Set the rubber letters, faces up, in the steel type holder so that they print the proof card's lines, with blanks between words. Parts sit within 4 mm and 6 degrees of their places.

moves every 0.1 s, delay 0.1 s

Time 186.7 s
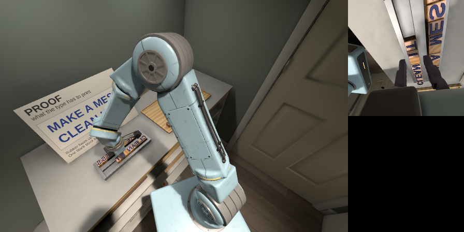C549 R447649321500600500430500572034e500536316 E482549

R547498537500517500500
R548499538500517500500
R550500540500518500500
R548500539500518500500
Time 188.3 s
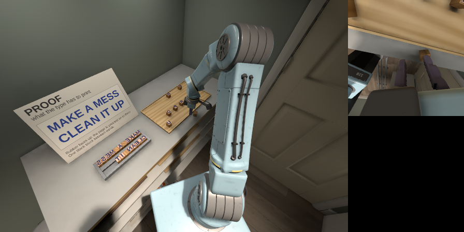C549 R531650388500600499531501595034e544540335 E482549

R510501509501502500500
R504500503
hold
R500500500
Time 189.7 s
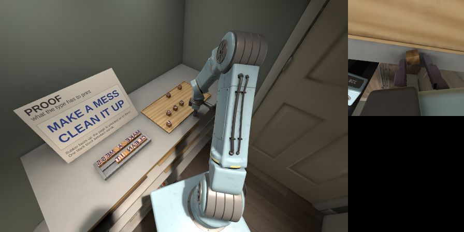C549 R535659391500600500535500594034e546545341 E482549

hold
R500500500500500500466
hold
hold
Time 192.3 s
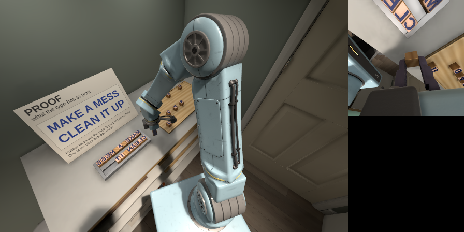C549 R477645345500600500466500594025e520531317 E482549

R449501459500482500500
R449502459499483500500
R449503459499483501500
R456503465500483501500
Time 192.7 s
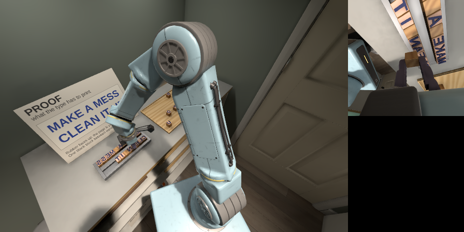C549 R454645327501600500442500581025e506533315 E482549

R464502471500485501500
R473501479500491500500
R483501487500496500500
R493500494
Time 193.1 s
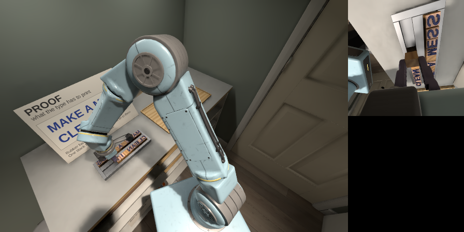C549 R437646313500600500426500567025e494538314 E482549

hold
hold
hold
hold
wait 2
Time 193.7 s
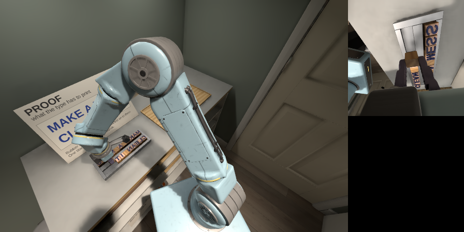C549 R436646312500600500425500566025e494538313 E482549

R501505500
R502510500
R501513500
R501514500
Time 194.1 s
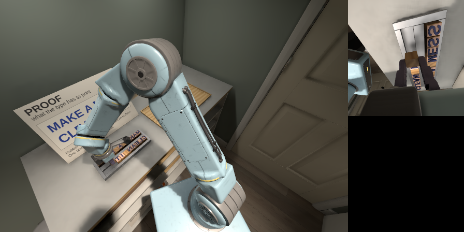C549 R436649312500600500425500566025e492539314 E482549

R500514500
R500512501
R502509502
R502508502
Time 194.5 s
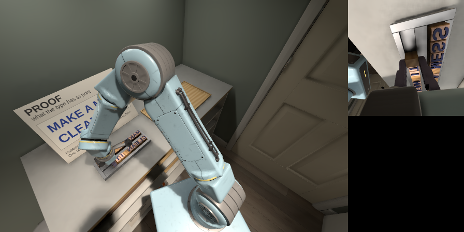C549 R437654312500600500425500567025e489541315 E482549

R501506501
R501504501
hold
hold
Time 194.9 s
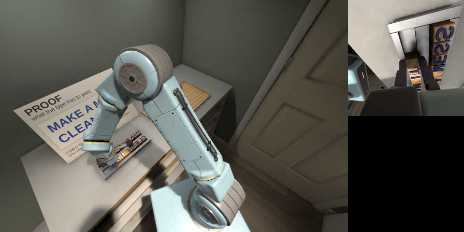C549 R437657313500600500425500566025e488543316 E482549

hold
R500500500500500500510
R500500500500500500509
hold
hold
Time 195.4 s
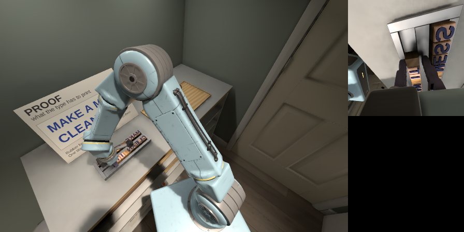C549 R437657313500600500425500566034e488543316 E482549

R501499500
R501496500
R501491499
R500486499
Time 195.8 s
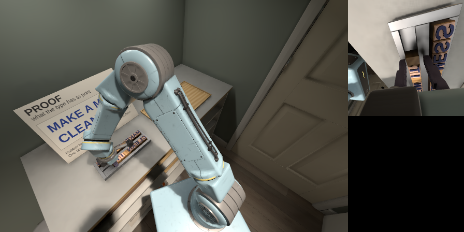C549 R437655313500600500425500566034e490541316 E482549

R501484501
R504488504
R511492510
R519494518
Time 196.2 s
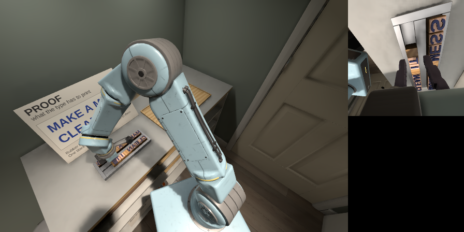C549 R439650314500600500425500566034e493539315 E482549

R528496527
R536498534
R540499537
R542499539500499500500
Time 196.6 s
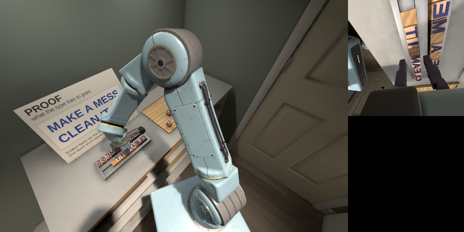C549 R452648326500600500425500566034e503536318 E482549

R541500539
R541500539
R540500539
R542501539
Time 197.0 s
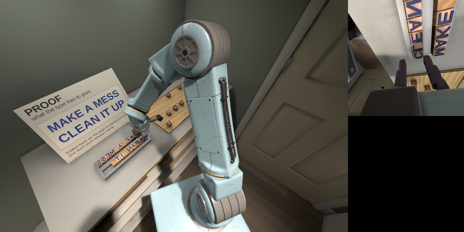C549 R473648346500600500425500566034e519534324 E482549

R540501538
R541501539
R538502536
R534502532500499500500
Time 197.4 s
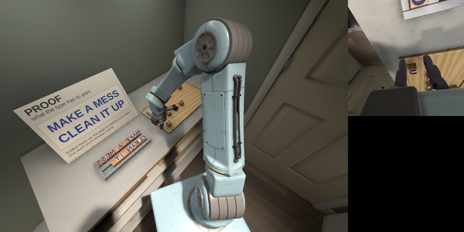C549 R488648361500600500425500566034e528535328 E482549

R526502525
R517501516
R509500508
R504500503
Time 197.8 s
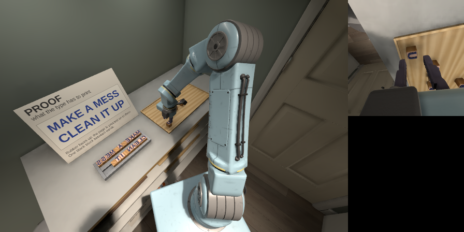C549 R499649370500600500424500565034e537537332 E482549

hold
hold
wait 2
R499507500500501500500
R499513499
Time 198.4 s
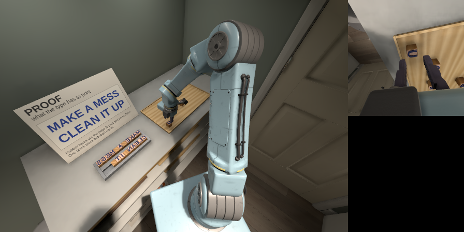C549 R499649370500600500424500565034e537537332 E482549

R500517499
R500516500
R499512501
R498507501
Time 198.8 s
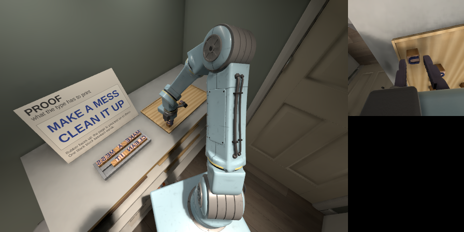C549 R499656370500600500425500566034e535540336 E482549

R499503501
hold
R500500500
R500500500500500500466
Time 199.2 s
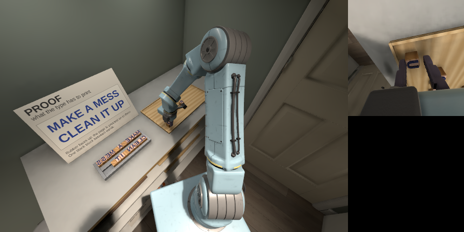C549 R498657371500600500424500566034e534541338 E482549

hold
hold
hold
hold
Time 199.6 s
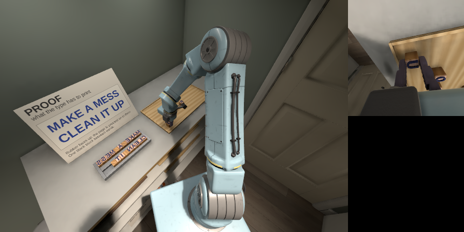C549 R498658371500600500424500566025e534541338 E482549

hold
R500492500
R499483499
R497478497
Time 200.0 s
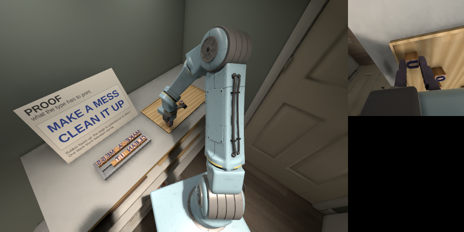C549 R498656371500600500424500566025e534541337 E482549

R493479494
R485483485
R474488475
R465492467
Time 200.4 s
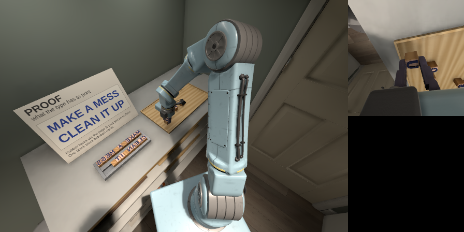C549 R493647366500600500425500566025e532535328 E482549

R459495461
R455497458500501500500
R455499457
R455500457
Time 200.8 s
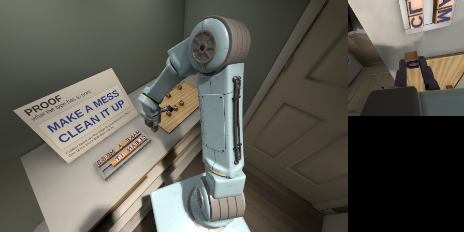C549 R475645348500600500425500566025e520533322 E482549

R457500459
R456501458
R455502457
R455502457
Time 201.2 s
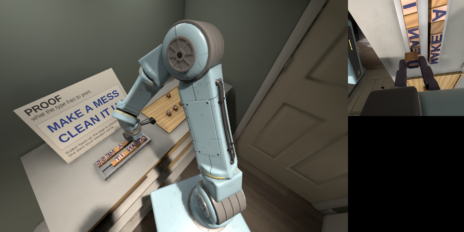C549 R456645330500600500425500566025e507534318 E482549

R456502459500500500500e467509493
R462502464e471510494
R468502470
R478502478
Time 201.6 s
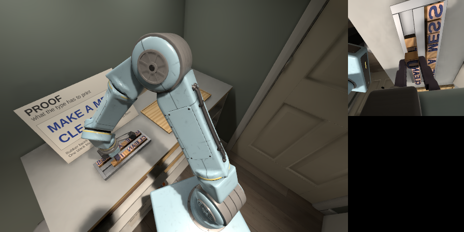C549 R438646313500600500425500566025e494538314 E482549

R487501487
R494500495
R498500498
hold
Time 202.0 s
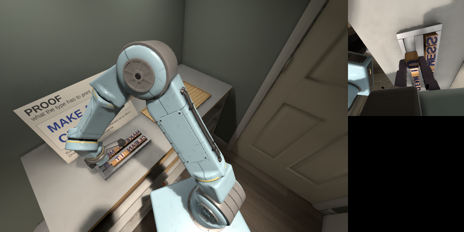C549 R432646308500600500425500566025e491539313 E482549

hold
hold
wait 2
R501505501
R501510501
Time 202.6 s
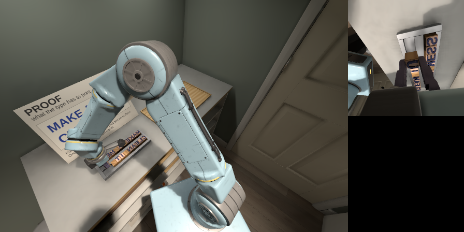C549 R433647308500600500425500566025e491540313 E482549

R501513500
R500513500
R500513500
R500513500
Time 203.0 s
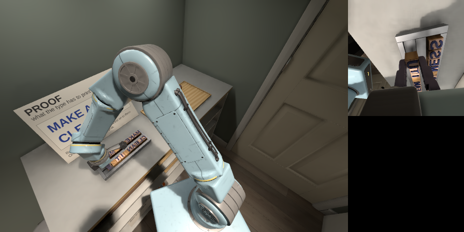C549 R433653308500600500425500566025e487542315 E482549

R501510501
R502508502
R502506502
R501504501
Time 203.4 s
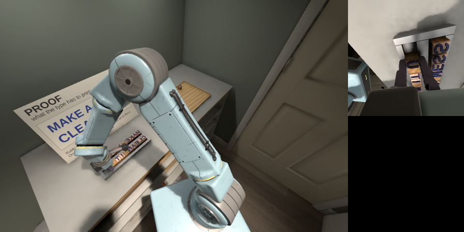C549 R433657309500600500425500566025e486544315 E482549

hold
hold
R500501500500500499510
R500501500500500499509
hold
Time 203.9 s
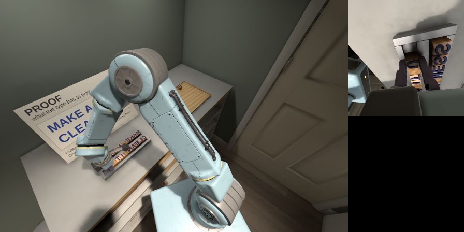C549 R433657309500600500425500566026e485544316 E482549

hold
R501498500
R501495500
R501491500
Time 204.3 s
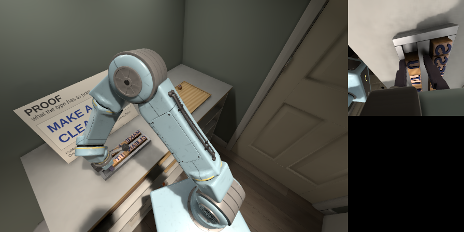C549 R433657309500600500425500566034e485544316 E482549

R500486500
R501485501
R503487504
R510491512
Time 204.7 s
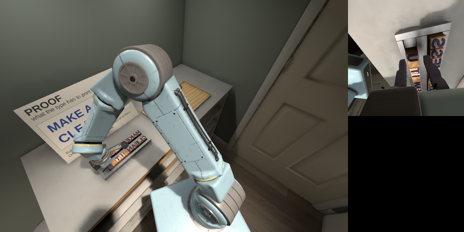C549 R434652309500600500425500566034e489541315 E482549

R518494523
R527495534
R534497543
R538499547
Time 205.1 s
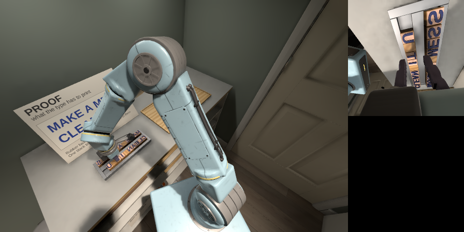C549 R443648321500600500425500566034e500538319 E482549

R538500548
R538500548
R539500550
R539500549500500501500
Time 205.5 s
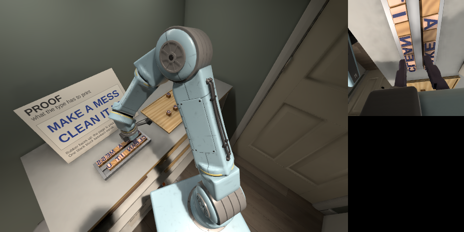C549 R460648342500600500425500566034e514537327 E482549

R537500547
R539500549
R538500549
R539501549
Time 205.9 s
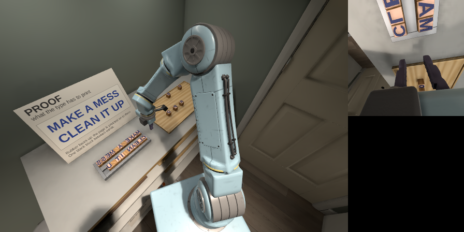C549 R475648361500600500425500566034e523538332 E482549

R538502548
R537501547
R538502548
R537502546
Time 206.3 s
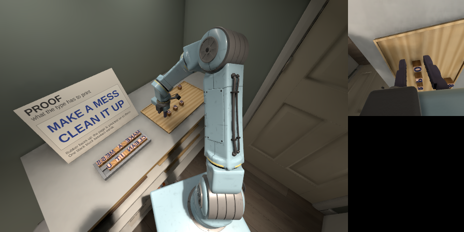C549 R494648385500600500425500566034e537545342 E482549

R531502540
R523502529
R516502520
R508500511
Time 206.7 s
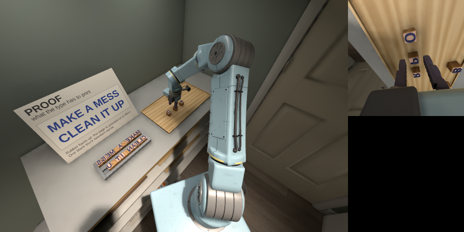C549 R506649399500600500425500566034e543549346 E482549

hold
hold
R500500500
hold
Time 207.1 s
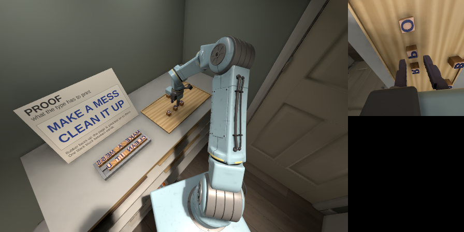C549 R508649402500600500425500566034e544550347 E482549

R500500500
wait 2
R500506500
R500512499
R500516499
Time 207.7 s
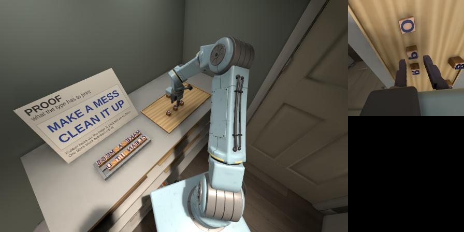C549 R508652402500600500425500566034e544551349 E482549

R499515500
R499513501
R499508501
R499504501
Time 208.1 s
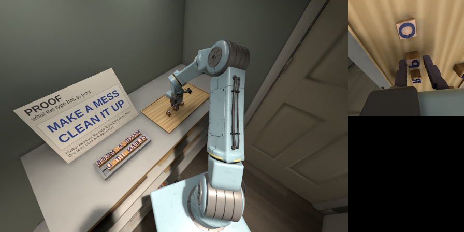C549 R508657402500600500425500566034e543554351 E482549

hold
hold
R500499500500500500466
hold
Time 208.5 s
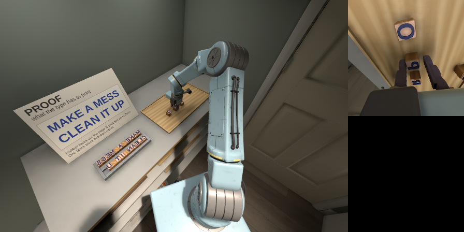C549 R507658402500600500425500566033e543554351 E482549

R500500500
hold
hold
hold
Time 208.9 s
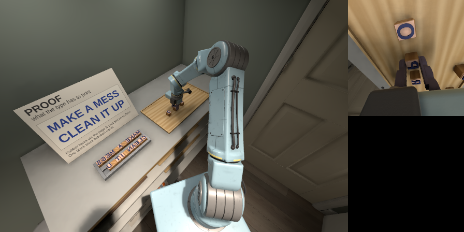C549 R507657402500600500425500566025e543554351 E482549

R500492500
R500483499
R498478496
R494478492
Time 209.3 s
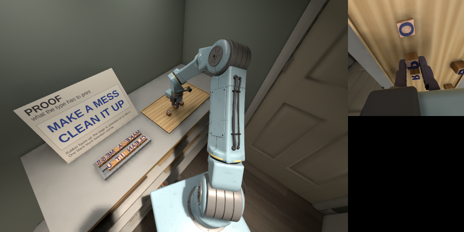C549 R507651402500600500425500566025e543551348 E482549

R485483482
R476488471
R467492460
R462495452
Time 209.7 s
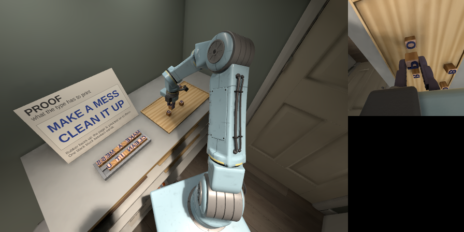C549 R499646392500600500425500566025e540546343 E482549

R459498449
R459499449
R459500448
R460499449
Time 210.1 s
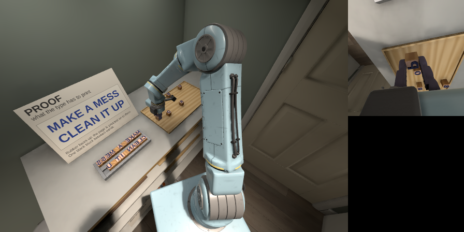C549 R479645367500600500425500566025e527538332 E482549

R459500449
R460500449
R459500448
R459500448
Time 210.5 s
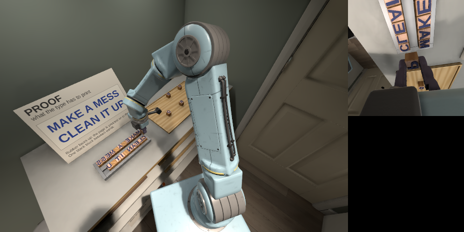C549 R464645347500600500425500566025e518536327 E482549

R459500449500500500500
R460501450
R459502448
R460502451
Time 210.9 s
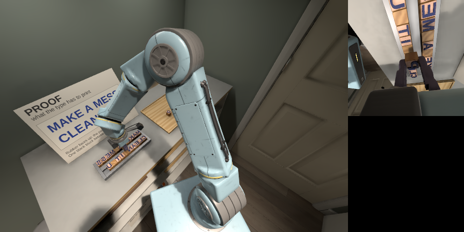C549 R443646322500600500425500566025e500537317 E482549

R465502457e471509489
R471502463500500500500
R480501474
R487501484
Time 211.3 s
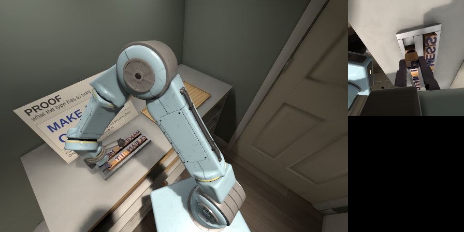C549 R430646305500600500425500566025e489540313 E482549

R494500494
hold
R500500500
hold
hold
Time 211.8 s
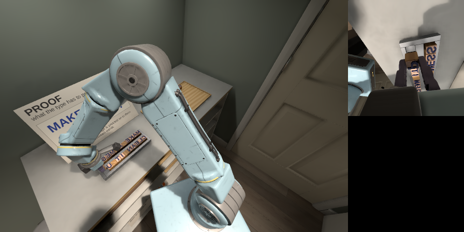C549 R429647304500600500425500566025e488541312 E482549

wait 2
R501505500
R502510500
R501513501
R500513500
